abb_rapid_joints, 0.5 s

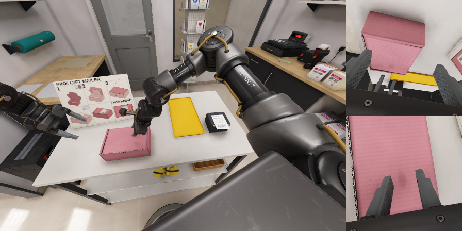R joints 107 15 -120 113 -36 -17 -78, 533 -10 135, 34 42 -84, 94 -24 26, 35. L joints 104 29 -120 66 -54 52 -149, 623 218 180, -15 -56 -82, 95 -30 3, 94. Torso joints 755. Base. Head -26 46. Camera 123 -35 612, 63 -30 -72, -43 -90 0
T_ROB_R: MoveAbsJ [106.8,15.2,-120.4,112.6,-36.2,-16.8,-77.6], vmax, fine, tool0;
T_ROB_R: g_MoveTo 34.7;
T_ROB_L: MoveAbsJ [104.0,29.3,-119.6,66.1,-53.6,51.6,-148.9], vmax, fine, tool0;
T_ROB_L: g_MoveTo 93.7;
Set_torso [754.7];
Set_base [0.0,0.0,0.0];
Set_head [-25.7,45.7];

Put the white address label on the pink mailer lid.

T_ROB_R: MoveAbsJ [103.7,38.5,-123.6,124.0,-28.0,-34.1,-110.7], vmax, fine, tool0;
T_ROB_L: MoveAbsJ [103.8,29.3,-119.6,66.2,-53.5,51.4,-148.9], vmax, fine, tool0;
Set_torso [756.9];
Set_base [0.1,0.0,0.0];
